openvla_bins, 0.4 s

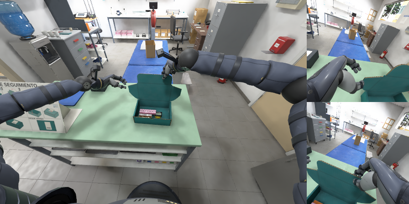R 59 -145 586, -32 49 81, 10 -83 55, 0, tips 15 36 124, 24 52 125, 6 51 125, -10 40 66, -21 39 60. L -183 -109 662, 80 32 51, 15 72 -68, 31, tips 15 -24 124, 23 -70 125, 7 -70 125, -9 -40 66, -21 -39 59. Base. Head 5 47. Camera 599, 0 -69 -73

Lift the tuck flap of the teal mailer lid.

127 137 123 177 132 125 0 131 143 119 125 119 124 128 120 124 128 128 125 129 128 124 128 128 128 128 128 128 82 128 128 128 128 128 128 128 128 128 128 128 128 128 128 128 128 128 128 128 128
